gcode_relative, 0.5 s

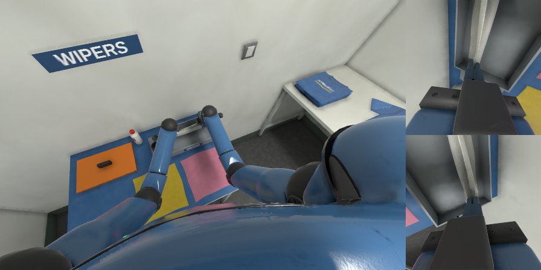R 640 -163 96, 43 6 -90, 89 13 44, 2. L 612 33 96, 43 6 -90, -89 -12 -44, 3. Base. Head -16 58. Camera 94 -19 853, 51 -14 -85, -27 -96 0

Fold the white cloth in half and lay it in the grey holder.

T1 G91 G1 X-50.1 Y-7.2 Z-53.3 A-0.5 B3.4 C-0.2 S0.0
T2 G91 G1 X-50.9 Y-6.8 Z-53.6 A-0.7 B3.4 C0.0 S4.9
